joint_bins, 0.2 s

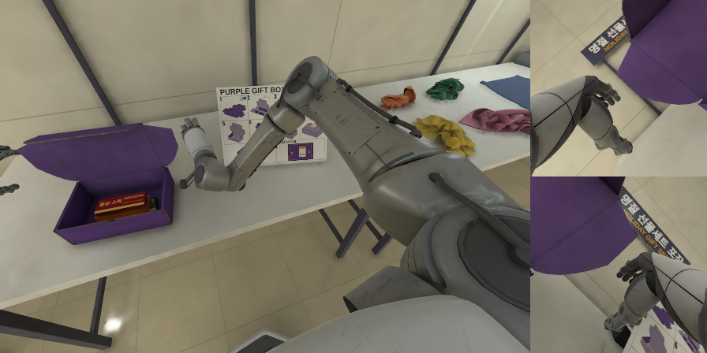R joints 88 35 -125 96 -10 -86 131, 777 -96 943, 81 -18 -56, 58 12 81, 86, tips 10 0 134, 25 102 136, 7 102 135, -12 102 131. L joints 35 52 -35 72 22 10 28, 845 409 962, 81 -19 -56, -47 35 -81, 86, tips 10 0 134, 25 -102 135, 6 -102 135, -11 -102 132. Torso joints 686. Base. Head -27 46. Camera 128 -35 1386, 61 -32 -72, -46 -89 0

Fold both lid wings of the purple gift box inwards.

128 128 128 128 128 128 128 211 128 128 128 128 128 128 128 128 128 128 128 128 146 115 112 95 132 142 125 210 128 128 128 128 128 128 128 128 128 128 128 128 128 128 128 128 128 128
